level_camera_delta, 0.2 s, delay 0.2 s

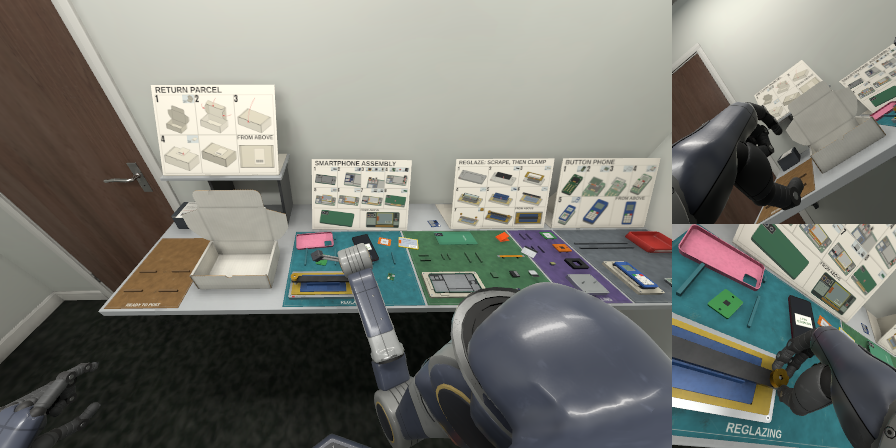R 52 606 455, 0 100 -1, 20 1 98, 11, tips 6 34 122, 26 60 125, 5 60 124, -10 41 57, -21 41 51. L -441 490 120, 11 57 81, -8 82 -57, 42, tips 15 -8 118, 15 -86 119, 7 -44 74, -10 -40 66, -21 -39 60. Base. Head -30 40. Camera 664, 0 64 76, 100 0 0

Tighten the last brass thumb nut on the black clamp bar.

R500499501500602500489t513534485i495482494m500483492r500502499l500500500 L500500500500500500501t500500500i500500500m500500500r500500500l500500500 B500500499 E501500
